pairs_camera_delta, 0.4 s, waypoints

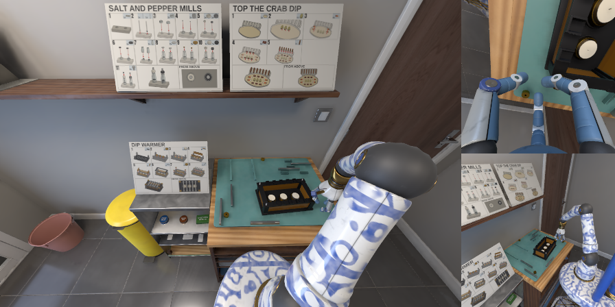R 423 235 718, 0 75 66, 24 -64 73, 31, tips 0 -28 147, 13 7 142, -24 14 147. Base. Camera 754, 0 -76 -65

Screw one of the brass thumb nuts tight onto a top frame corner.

position x=-13 y=-20 z=+26 rotation rx=-0.3 ry=-0.3 rz=-0.1 grip=+9 thumb thumb_x=+0 thumb_y=+0 thumb_z=+0 index index_x=+14 index_y=+4 index_z=+5 middle middle_x=+0 middle_y=+0 middle_z=-1
